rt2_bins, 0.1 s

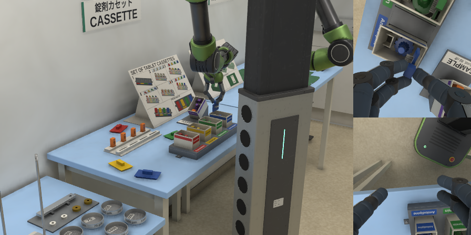R 222 -230 153, 0 1 -100, -49 87 1, 68, tips 0 -43 145, 12 42 147, -12 42 147. L 428 -91 144, -6 -6 -100, 65 75 -9, 2, tips 0 9 146, 12 -14 146, -12 -7 146. Base. Camera -1414 1069 860, 83 -43 -35, -46 -89 0

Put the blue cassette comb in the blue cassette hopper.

0 128 128 128 128 128 128 117 128 128 128 128 128 128 128 128 128 128 129 127 128 127 130 255 128 128 128 128 128 128 128 128 128 128 128 128
